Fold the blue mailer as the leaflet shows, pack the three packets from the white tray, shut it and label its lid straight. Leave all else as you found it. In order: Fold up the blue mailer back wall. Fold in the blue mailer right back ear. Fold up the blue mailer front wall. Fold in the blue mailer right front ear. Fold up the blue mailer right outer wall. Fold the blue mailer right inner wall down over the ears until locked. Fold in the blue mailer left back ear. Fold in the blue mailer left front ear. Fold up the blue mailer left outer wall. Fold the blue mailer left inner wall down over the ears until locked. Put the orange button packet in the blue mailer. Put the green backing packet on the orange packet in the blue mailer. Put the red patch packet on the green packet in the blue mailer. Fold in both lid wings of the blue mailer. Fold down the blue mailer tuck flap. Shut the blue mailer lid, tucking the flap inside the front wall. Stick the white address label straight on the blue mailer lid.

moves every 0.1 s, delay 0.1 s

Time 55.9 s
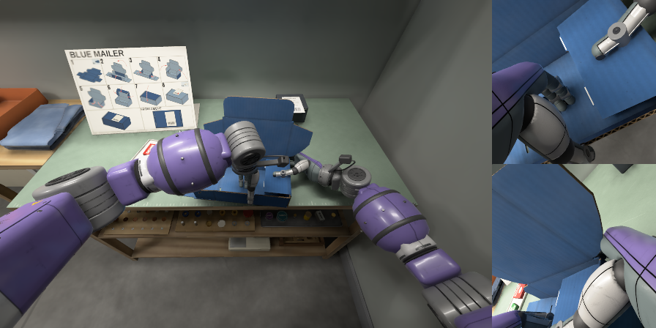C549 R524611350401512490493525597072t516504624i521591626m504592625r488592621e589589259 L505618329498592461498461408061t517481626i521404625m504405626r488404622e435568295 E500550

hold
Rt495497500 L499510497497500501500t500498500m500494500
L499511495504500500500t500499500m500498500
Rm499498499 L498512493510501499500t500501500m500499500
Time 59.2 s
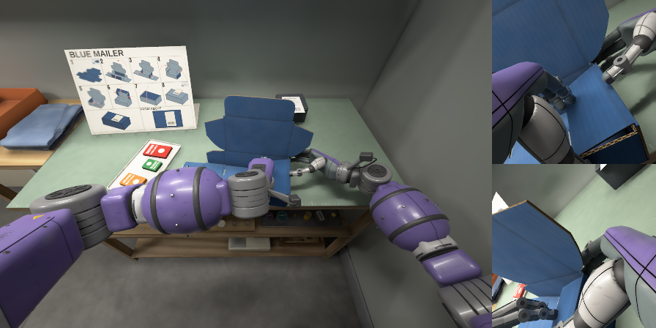C549 R538608348402513486489519598075t515502625i521592626m504593625r488592621e593587258 L517612333516597517490519402081t515500625i521403626m504404625r488403622e431573290 E500550

R505519499509496498500m500499500 Lt500498501m501502500
R493517500506498498500 Lt500499501i500502500
R490511499 Lt500499500
R493505499 Lt500501500m500501500r500502500
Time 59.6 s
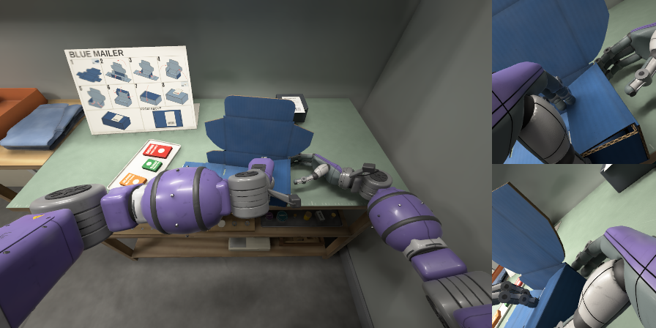C549 R537615348403516484485509598075t515502625i521592626m504592625r488592621e588589260 L517612333516597517490519402081t515500625i521404626m504404625r488403622e431573290 E500550

Ri500499500e502499500 Lt500497500i500503500m500502500r500506500
R499501500 Lt501492501i500505501m500503500
Lt501490501i500506501
Lt501493500
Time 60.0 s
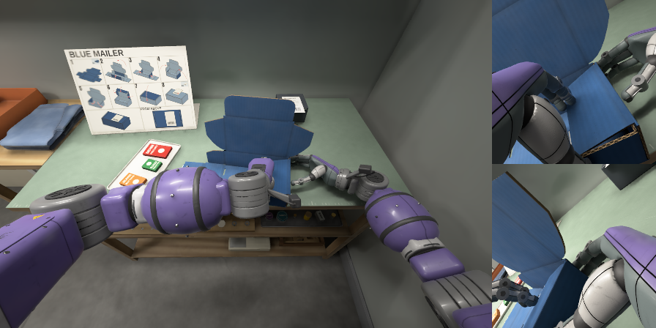C549 R537615348403516484485510598075t515502625i521592626m504592625r488592621e589588260 L517612333516597517490519402078t515499625i521406626m504407625r488409622e431573290 E500550

R498500500500501500500 L500502503498502500500t500496500i500503500r500501500
R497500500500502500500i500498500 L501503506497505499500t500499500i500501500
R497500499 L502504506495504496500t500501500m500499500
R498501498 L503507504492502494500i501498500
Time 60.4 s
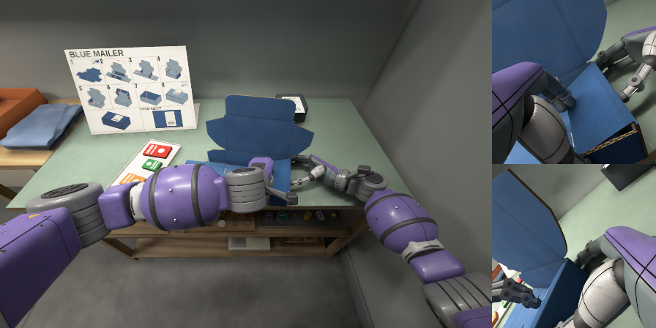C549 R536615348402517486487510599076t515502625i521593625m504593625r488592621e589589259 L518613334519597512486515402078t515501625i520408626m504407625r488410622e430572290 E500550

Ri500497500 L504509503490501494500t501500500
R498500499t500500499m500498500 L506509502490501495500m500499500
L507508501490500496500
Ri500496500 L508507499490500497500t500499500
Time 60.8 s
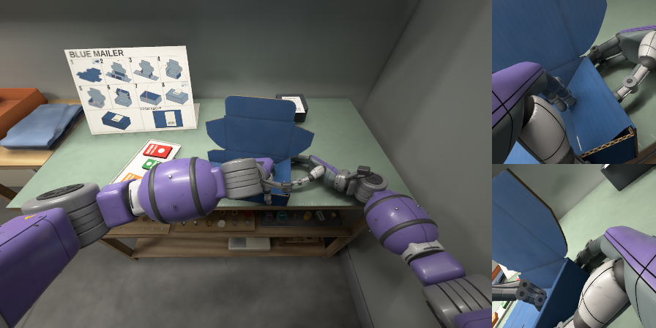C549 R536615348402517486488510599076t515502624i521593625m504593625r488592621e589589259 L520616334527596498485502401083t515504624i521406626m504406625r488410622e430572290 E500550

Rm500497500 L509506498491500498500i500499500
L510505498491500498500e509497505
L511504498491500498500
Ri500496501 L510502499492500498500
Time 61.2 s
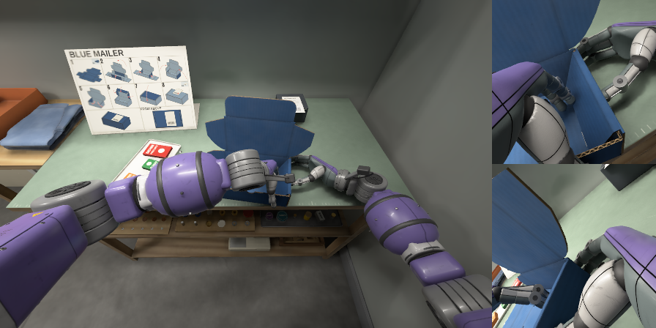C549 R536615348402517486488510599076t515501624i521592625m504592625r488592621e589589259 L524618333530594486486490402086t514505624i520404626m504406625r488410622e433572291 E500550

R498501499 L510500499493500499500
R496501499t501501501 L511500498495500499500
R494501500 L511501498497501499500
R493501500t501504501 L511502498498501499500m500499500
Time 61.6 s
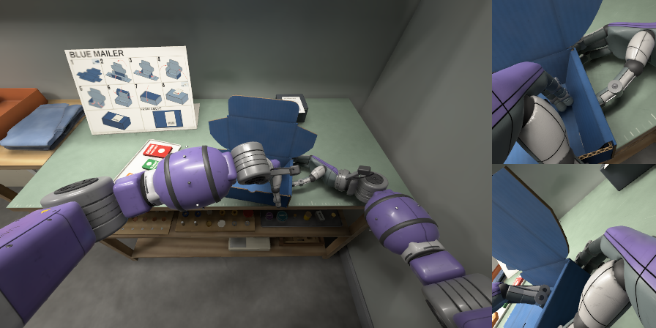C549 R536616348402517485487510599078t514498624i521591625m504591625r488592621e588589259 L526617332531593481487484402084t514505624i517404625m504406625r488410622e436571293 E500550

Rt501506501 L511502497
R493501499500501500500t502508501 L510503496
Rt502509502i501498501
Rt502510502
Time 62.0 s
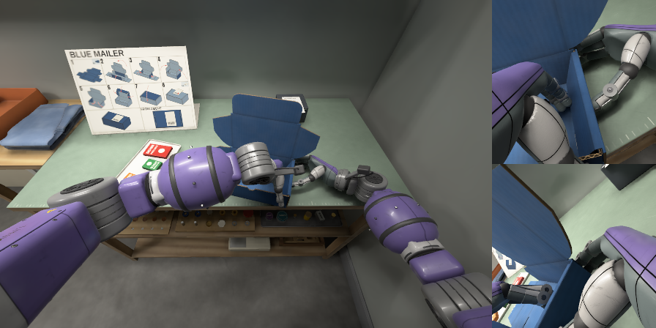C549 R536616348403517485487510599079t514497624i521591626m504591625r488592621e589589259 L528617332531593481489484402084t514504624i515404625m503405625r488410622e438572293 E500550

Rt503511501 L508503497
Rt503511501i500498500
Rt503512501
Rt503513501m499500500 L508502497
L508501497
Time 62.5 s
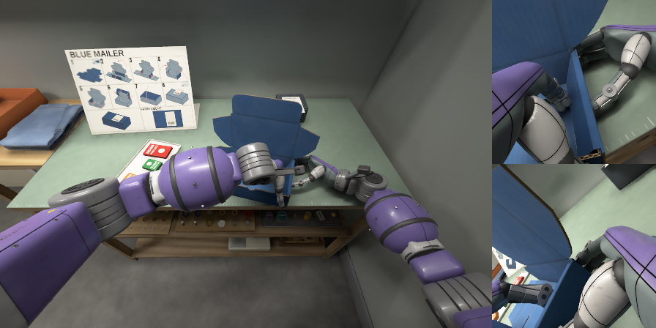C549 R536616348403517485486510599079t514498624i521592626m504592625r488592621e589589260 L528617332531593482489484402084t514504624i515404625m503405625r488410622e438572293 E500550

Rt504514501 L508500497
Rt504515501m500499500
Ri499497500
Rt504516501
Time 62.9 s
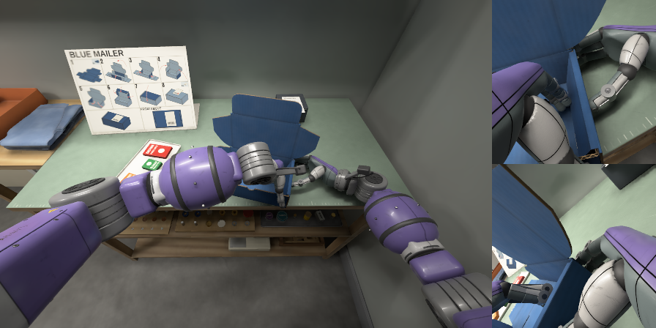C549 R536616348403517485486510599079t514499624i521592626m503592625r488592621e589589259 L528617332531593481489483402085t514504624i515403625m503405625r488410622e438572293 E500550

Rt504516501
Rt504517501m501498500
R494501501i500496500
Rt504518501
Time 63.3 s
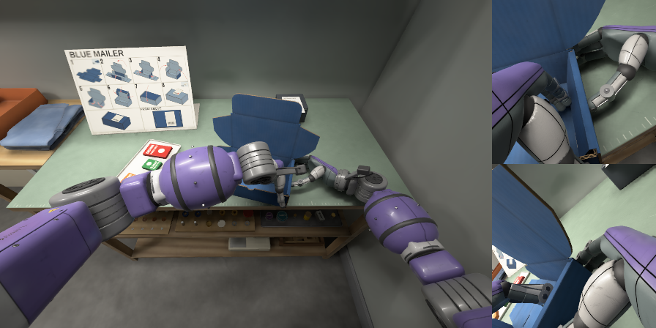C549 R536616348403517485486510599078t514499624i521593625m504592625r488592621e588589259 L528617332531593480488483402085t514504624i515403625m503405625r488410622e438572293 E500550

Rt504519501
hold
hold
Rt504519500
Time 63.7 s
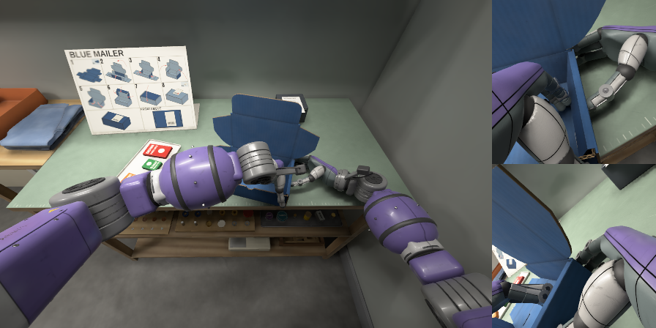C549 R536616348403517485487510599078t515500624i521592625m504592625r488592621e588589259 L528617332531593480488483402085t514504624i515403625m503405625r488410622e438572293 E500550

Rt504520500i499495500
hold
Ri499496501m500497501
Rt504519501
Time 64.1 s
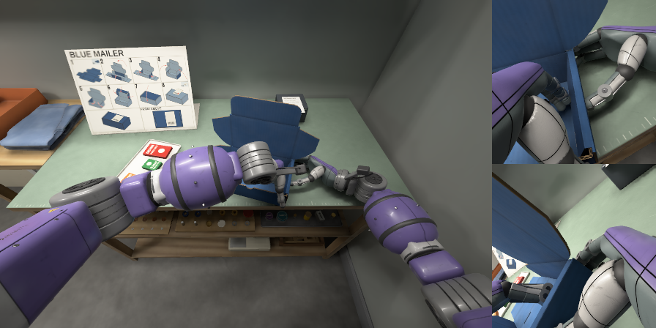C549 R536616348403517485487510599076t515501624i521592625m504593625r488592621e588589259 L528617332531593480488483402086t514504624i515401625m504404625r488410622e438572293 E500550

hold
hold
Rm500496500
Ri500496500
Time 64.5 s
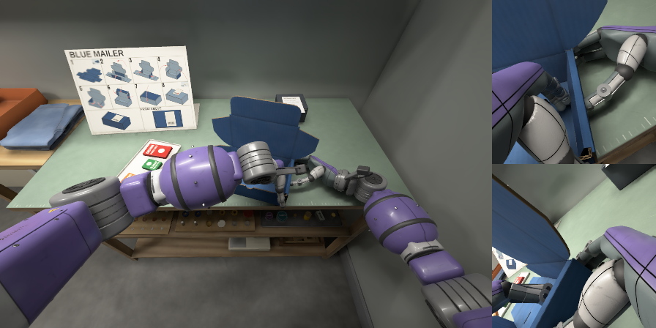C549 R536616348403517485487509599075t515502625i521592626m504593626r488592621e588589259 L529617332531593480488483402086t514504624i515401625m504404625r488410622e438572293 E500550

L506499498
L506498497
L506498498
Rt503518500 Lt501498501
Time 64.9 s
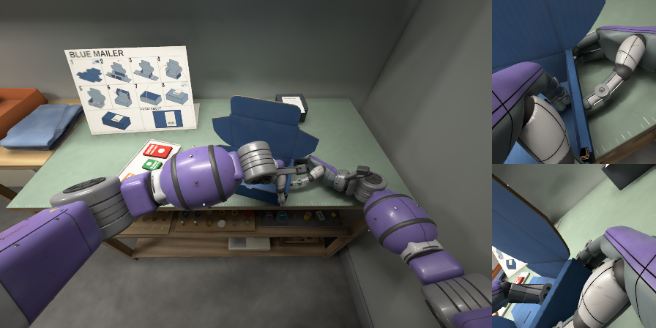C549 R535616348403517485487509599074t516502625i521592625m504593626r488592621e588589259 L529617332531593480488483402086t514504624i516401625m504404625r488410622e439572293 E500550

L505498498m500501500
Lt501497501
Rm499495499 Lt501493501i505507501m500502500
Lt502488501i505509501m500503500
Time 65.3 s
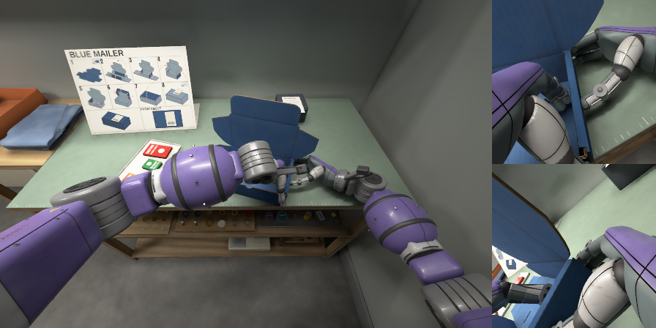C549 R535616348402517485487509599074t516503625i521592625m504593625r488592621e588589259 L529617332531593479488483402085t514503624i516401625m504405625r488410622e439572293 E500550

Rt502517499
Ri499495501 Lt501493501r500501500
Rm500495500 Lt501498500i504507501r500502500
Rt502516500 Lt501501500i504505501
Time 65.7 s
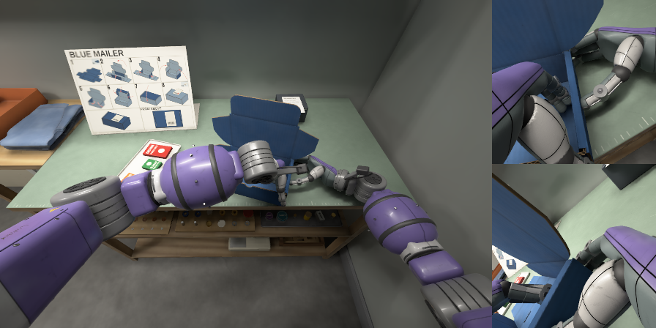C549 R535616348402517485487509599073t516504624i521592626m504592625r488592621e588589259 L529617332531593479487483402077t514497625i517403624m504407625r488411622e439571293 E500550

Rt502515500 Lt501501500
Lt501502500i504504501m500499500
Rt502514500 L505498498
L505497498t501501500i504503501
Ri499496500 L505496498t501501500
Rt501513501
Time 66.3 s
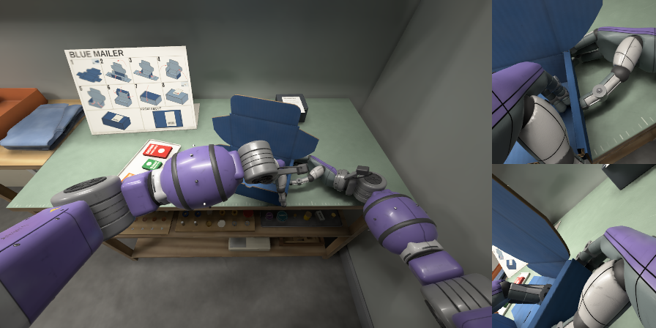C549 R535616348402517486487509599072t516504624i521591626m504591625r488592621e588589259 L529617331531593479487482402080t514500624i517403624m504407625r488411622e439571293 E500550

Rt500512501
Ri500496500
hold
R496501499500498500500t500510501i500497500m501497501 L505498497500500499500
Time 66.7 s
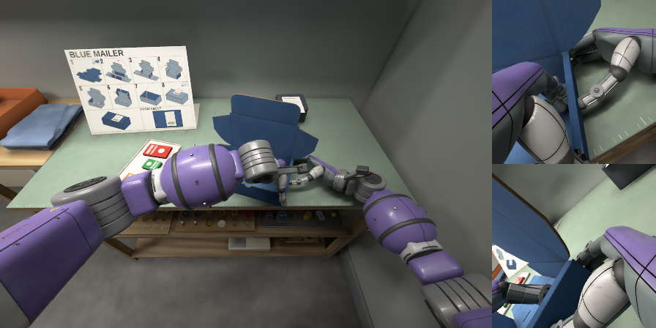C549 R535616348402516485487510599071t516505625i521591625m504591625r488592621e588589259 L529616331531593479487482402082t514502624i517403625m504407625r488411622e439571293 E500550

R496501497500495500500t500510500 L506498495500498499500
R495501494500491500500t499509500i500497500 L507498491500495499500
R495501492500487500500 L508498489501493499500
R495501491500485500500t499507500i500497500m500497500 L509498487501492499500
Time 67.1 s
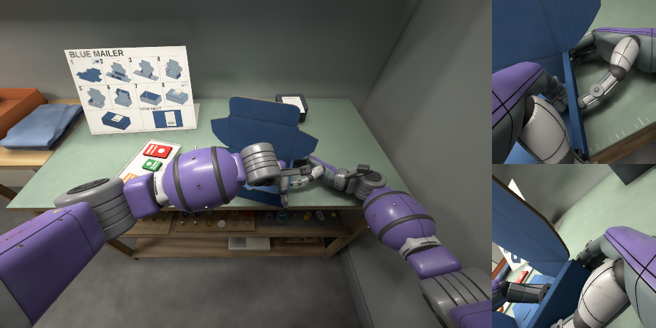C549 R535616346404516476477510597071t516505625i521591625m504591626r488592621e587587264 L530616329532593481494482402082t515502624i517403625m504407625r488411622e441573292 E500550

R495502490500484500500 L510498487500491499500e510505498
R495501491500486500500t499505500i500498500 L509499489500492499500
R495501492500488500500 L508500491500494499500
R495501494499492500500t499504500m500498500 L506502494500497499500
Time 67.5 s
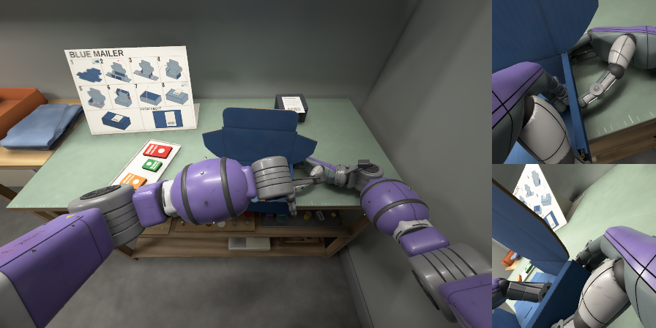C549 R534616342411516457458509590070t515505625i521591625m504591626r488592621e585584272 L533616324535593486508482402082t515502624i517404625m504407625r488411622e445576291 E500550

R496501497499496500500t500504500i500499501 L504504497
R497501498t501503500 L503506499
Rt502503500m500498500 L503508500
Rt502502500 L503508500
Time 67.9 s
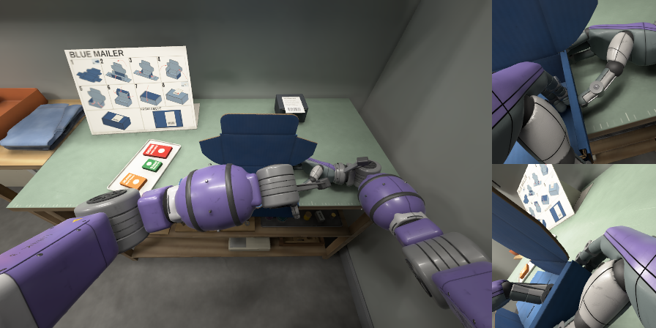C549 R534616341413516453454510588072t513505624i521592626m504592625r488592621e584583273 L534618323535593488511483402083t515503624i517403625m504407625r488411622e445577290 E500550

L503507500
Rt502501501 L503506499
L503505499
Rt503500501m499498500
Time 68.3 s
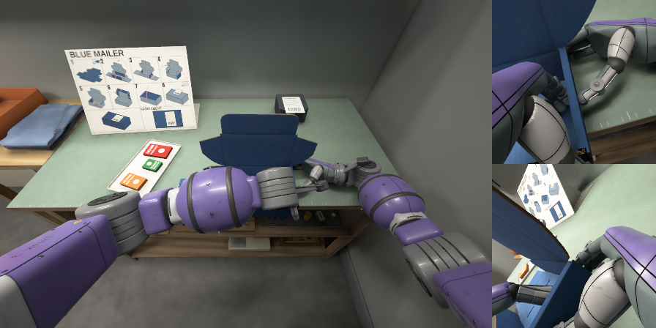C549 R534616341413516453454510588072t514504625i521592626m504592625r488592621e584583274 L534619324535593488511484402083t515503624i517404625m504407625r488412621e445578289 E500550

Rt503500500
hold
R498500499t503499500 L500504498499503495500
R500501499t503499500i500499500 L496503497499505490500
R501500499 L493502496499506488500
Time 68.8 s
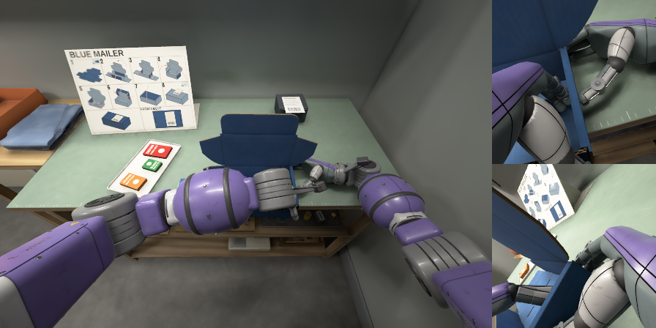C549 R534616341414516452453510588073t515503625i521591626m504592625r488592621e584583274 L533619323540591488507484402082t515503624i518404625m504407625r489412621e441578288 E500550

R502500500 L492501495499505488500
R503500501t502500500m500499500 L493501496499504490500
R503500501t499500500 L495502497499503493500t500501500i501500500m500498500r498492500
R504500502t498499500i500501500m501500500 L497502498499501496500
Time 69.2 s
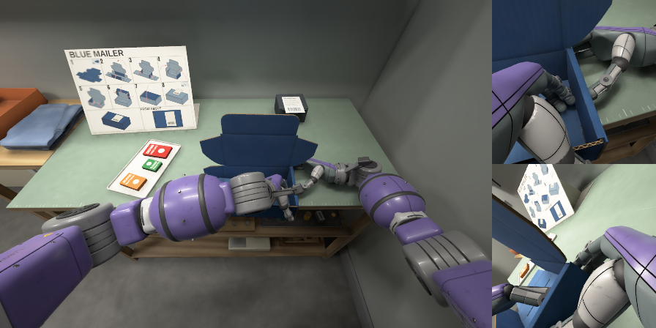C549 R535616341414516452453510588073t517502625i521591626m503591625r488592621e584583274 L531618322551585486499484401080t515501624i521405625m504406625r490411621e433580284 E500550

R506500502m501501500 Lr497492500
R516498502500501500500 L499503501499500499500i501499500r497491500
R529496501501502499500m500501500 Lr496491500e498497502
R528494494502506498500 Lr496490500
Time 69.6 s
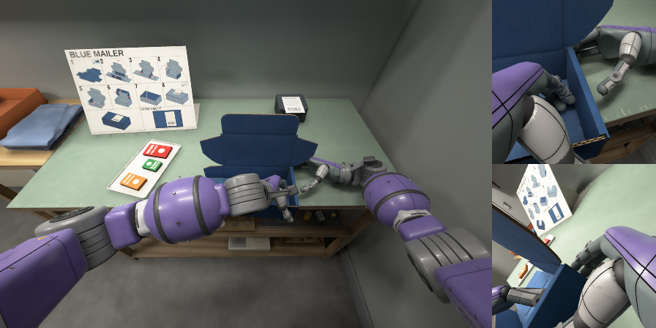C549 R542615341413517454455510589075t515501625i521592626m504591625r488592621e586581275 L531618321553584485498484401083t515502624i521404625m503405625r489408621e432580284 E500550

R518491485503511497500 Li501500501r495489500
R509489478504514497500 Lr495489499
R505487476504516497500e531503438 Lr495488499
R503487474504517496500 Lr495489499
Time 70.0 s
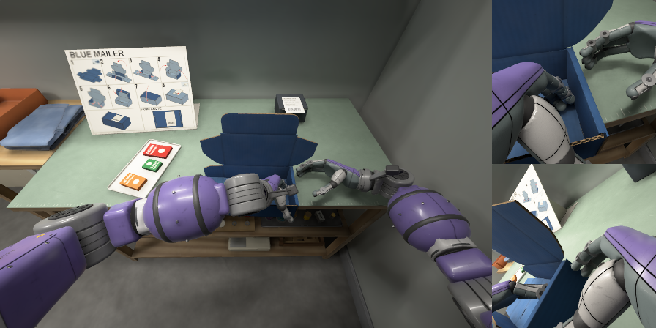C549 R548611334407524472473507596075t515501625i521592626m504592625r488592621e599584253 L531618321553584486498484401083t515502624i521403626m503405625r489406622e431579284 E500550

R501486473504517496500 Lr494489499
R497484473504516497500 Li501502500r494488498
R490481472504515498500
R481479473503511498500
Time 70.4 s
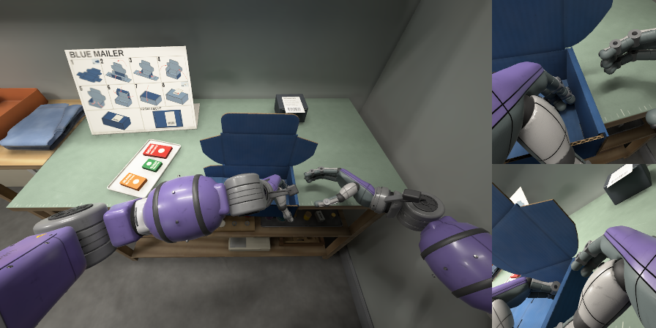C549 R546604323405530497497501600075t515501625i521592626m504592625r488592621e608579229 L531618321553584486498484401083t515502624i521404626m503405625r488404622e431579284 E500550

R471481480502505499500
R467489489
R469500496e503498510 Li501502500r495491499
R477507500
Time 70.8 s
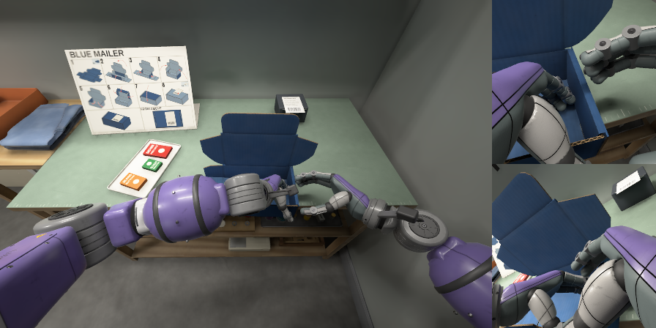C549 R534599317405531502502500600075t515501625i521592626m504592625r488592621e612574226 L531618321553584486498484401083t515502624i521404625m503405625r488402621e432579284 E500550

R489511501 Lr495492499
R497513501
R500512501 L501505501
R500512500 L502505501i501501500
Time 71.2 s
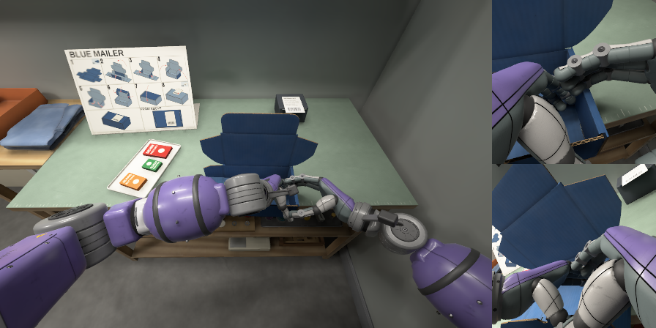C549 R531603317405531502502498600075t515501625i521592626m504592625r491592621e609578227 L531618322553584486499485401082t515502624i521405625m503405625r487402621e432579284 E500550

R500513500r498501501 L502505501
R500515500r495501501 Lr495493499
R500517500r493501501 L500505501r496493499
R501516500r491501501 Li502501500
